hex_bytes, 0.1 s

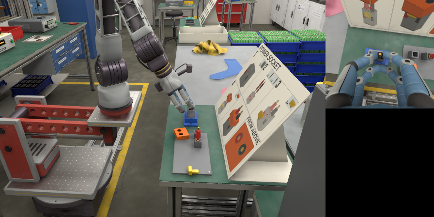R 74 451 821, 49 87 1, 7 -2 -100, 6, tips 18 -10 147, 18 12 147, -18 5 145, -18 -5 145. Camera 517, -1 49 87, 100 2 0

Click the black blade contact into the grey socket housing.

7F180081D800800800FFF800800800800800800800800800800800800
